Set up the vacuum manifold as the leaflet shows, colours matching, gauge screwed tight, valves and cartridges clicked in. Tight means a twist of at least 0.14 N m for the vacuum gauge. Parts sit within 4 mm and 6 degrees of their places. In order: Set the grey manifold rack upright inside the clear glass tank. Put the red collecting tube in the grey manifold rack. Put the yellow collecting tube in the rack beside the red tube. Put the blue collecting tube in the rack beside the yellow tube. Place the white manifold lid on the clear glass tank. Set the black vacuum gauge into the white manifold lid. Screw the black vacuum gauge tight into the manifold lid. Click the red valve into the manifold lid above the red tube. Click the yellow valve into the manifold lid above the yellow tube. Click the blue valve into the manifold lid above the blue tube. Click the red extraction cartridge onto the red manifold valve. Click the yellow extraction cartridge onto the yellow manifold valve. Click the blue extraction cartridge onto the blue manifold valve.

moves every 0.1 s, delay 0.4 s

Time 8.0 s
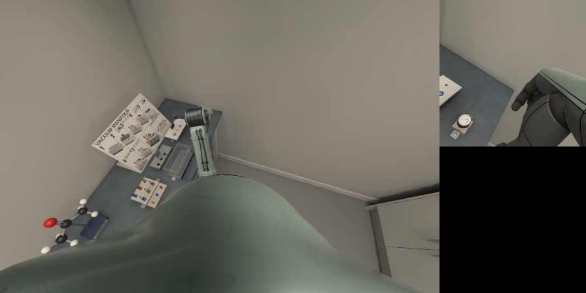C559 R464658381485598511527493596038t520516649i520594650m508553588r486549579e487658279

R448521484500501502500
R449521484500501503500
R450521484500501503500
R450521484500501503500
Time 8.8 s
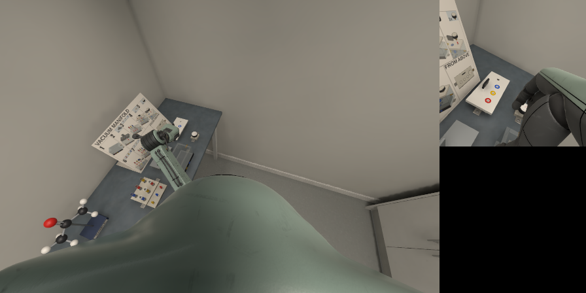C559 R418676366480597511531496595044t520513649i519599650m508553590r486549580e475658271

R478520493
R487518496500500502500
R495511498
R499504499
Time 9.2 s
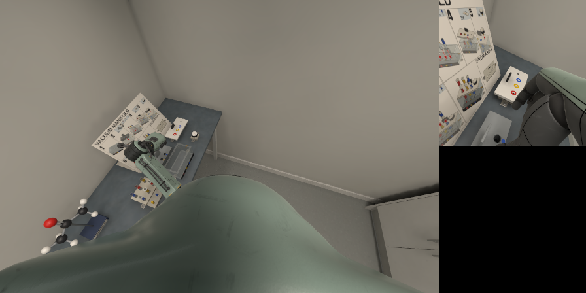C559 R400686361478597511533497594044t520513649i519599650m508553590r486549580e469657270

hold
hold
R499504503t500504500i500497500
R497508505500501500500t500505500i500495500
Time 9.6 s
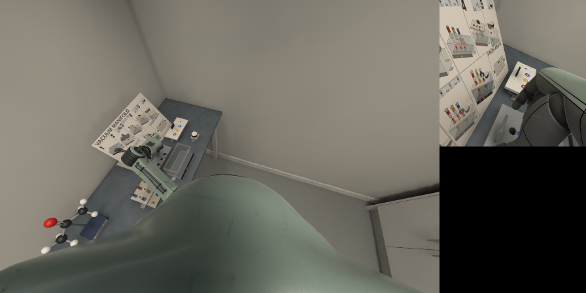C559 R396691360476596512534497594044t520513649i519599650m508553590r486549580e468657269

R497510506500502499500t500505500
R497510505t500504500i500495500
R498510503t500504500i500495500
R500508501t500504500i500494500
R501505500t500504500i500494500
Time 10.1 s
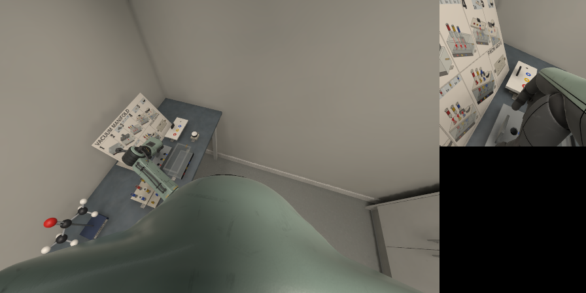C559 R395693361476596512534497594038t520517649i519595650m508553590r486549580e467656271

Rt500504500i500498500
Rt500504500
Rt500504500
Rt500504500
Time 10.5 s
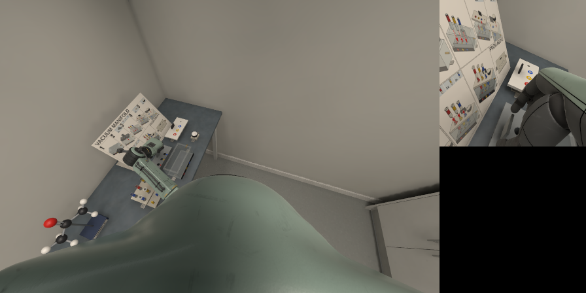C559 R395697363477597512535497594031t520521649i520589650m508553590r486549580e467656271

Rt500505500
Rt500505500
Rt500505500
Rt500504500
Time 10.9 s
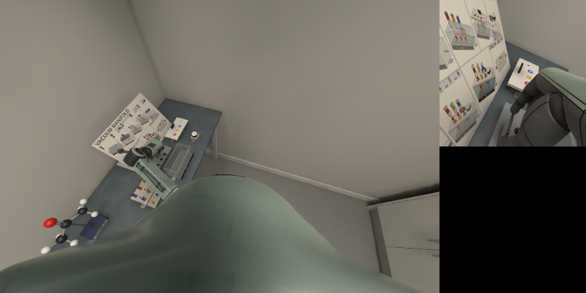C559 R395698362477597512535497594026t520526649i520589650m508553590r486549580e467656271

Rt500504500
Rt500507498i501490498m500500499
Rt502523492i504474493m500500496r500500497
Rt504538484i507460486
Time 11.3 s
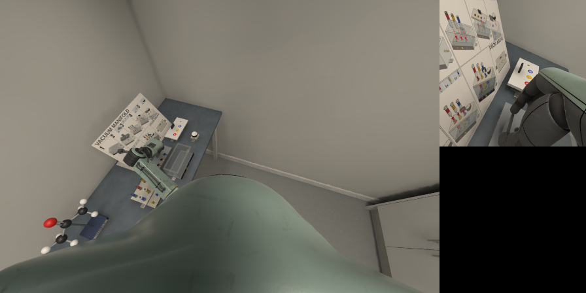C559 R395698362477597512535497594020t520532649i520589650m508553590r486549580e467656271

Rt504539483i506460485m500500496r500500496
R500503500499500500500t502530487i501468487m500500496r500500497
Rt502529487m500500496r500500497
R501503500t506529487i496467486m500500496r500500497
Rt511532486i506466486m500500496r500501497
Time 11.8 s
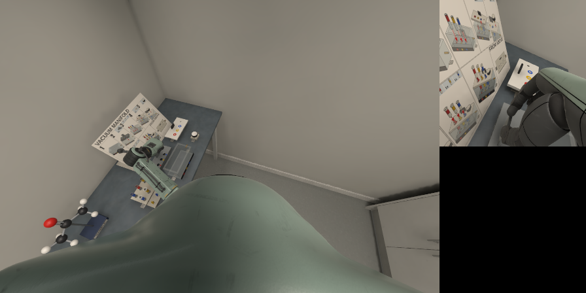C559 R395697363477597512535497594004t522542646i533579649m508553586r486549576e467656271

Rt508532485i503465485m500500496r500501497
R500502500
R501497499t510533484i505465484m500501497r500501497
R501487499
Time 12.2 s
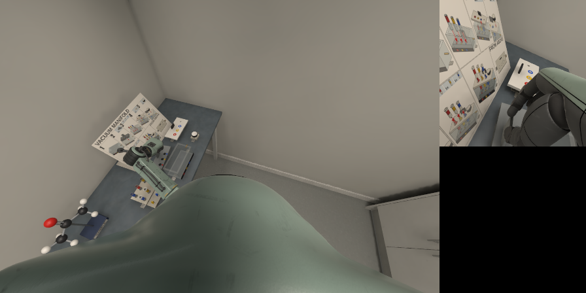C559 R394697363476597511535498594004t517542646i527578650m508553580r486549572e466656271

R501472500
R503462499500500499500r500501499
R508459497499500497500
R513460496
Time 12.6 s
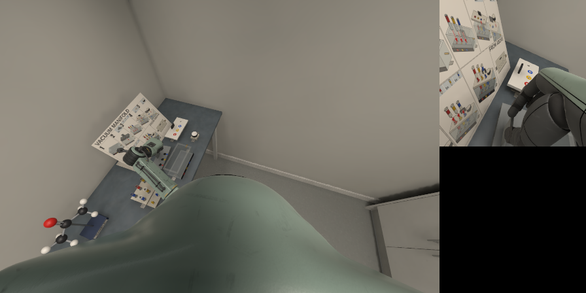C559 R395695362477597511535498594005t515542646i524579649m508554576r486551569e467656271

R518462494499500498500
R523466492499500497500
R530471490
R535477488499500497500
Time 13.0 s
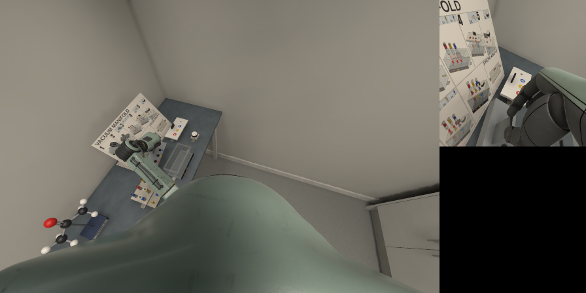C559 R398678361479597510535497594005t515542646i524579649m508554576r486552568e465655273

R538485487499500497500
R539492487499500497500
R535501488
R528507490500501498500
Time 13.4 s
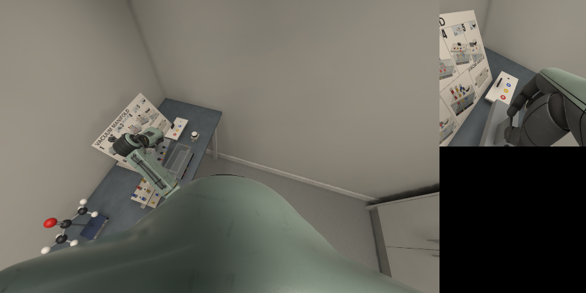C559 R410666357482598509535497594005t515542646i524579649m508554576r486552568e468656272

R518512494500501498500
R509514497
R503510499
hold
